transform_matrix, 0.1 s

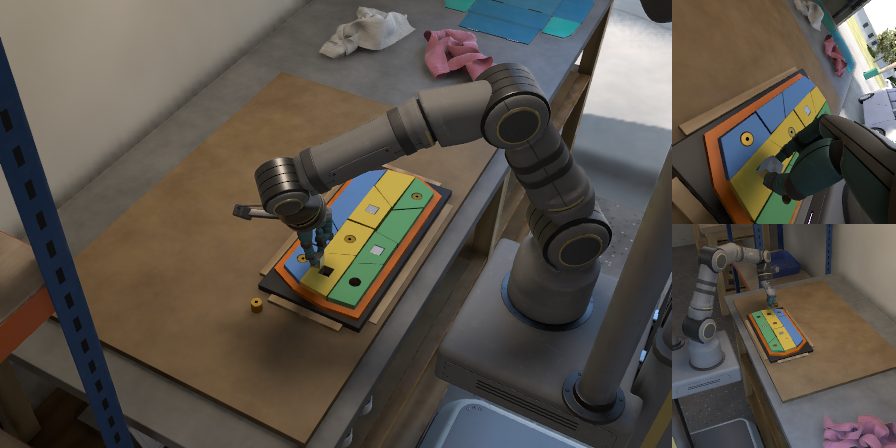R 395 173 927, -14 11 -98, 7 -99 -12, 7, tips 13 25 104, 14 51 105, 6 37 53. Base. Camera -34 904 1798, 35 -64 -69, -87 -49 1
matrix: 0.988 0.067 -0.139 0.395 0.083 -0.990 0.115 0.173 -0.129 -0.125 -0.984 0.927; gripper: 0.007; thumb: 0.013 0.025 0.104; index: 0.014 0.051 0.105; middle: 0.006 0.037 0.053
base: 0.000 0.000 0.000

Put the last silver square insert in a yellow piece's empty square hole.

matrix: 0.989 -0.013 -0.144 0.389 0.007 -0.991 0.136 0.162 -0.145 -0.135 -0.980 0.924; gripper: 0.000; thumb: 0.014 0.035 0.101; index: 0.015 0.042 0.102; middle: 0.006 0.038 0.053
